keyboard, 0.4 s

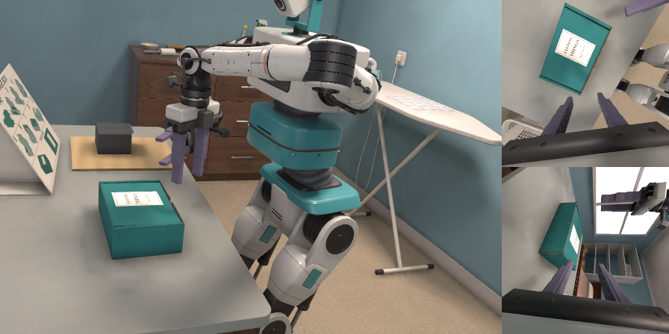R -179 476 1251, -44 16 -88, -19 -98 -8, 60. L -86 434 1012, 0 100 0, 56 0 83, 60. Base. Camera 625, 5 37 93, 99 -14 0

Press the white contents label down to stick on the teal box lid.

esc
